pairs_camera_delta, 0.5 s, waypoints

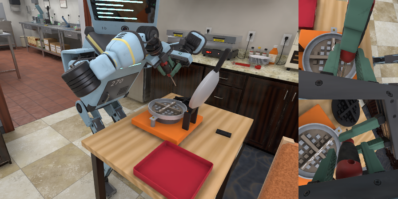R 85 -147 873, 45 52 73, 70 -71 7, 46. L 101 -131 898, -59 79 -18, -67 -35 65, 27. Base. Camera 520, 5 -90 -42

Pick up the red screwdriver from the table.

R: position x=+0 y=+0 z=+0 rotation rx=-13.2 ry=-15.3 rz=-21.8 grip=-1 | L: position x=+0 y=+0 z=+0 grip=-27 | base forward=+0 left=+0 turn_left=+0.0
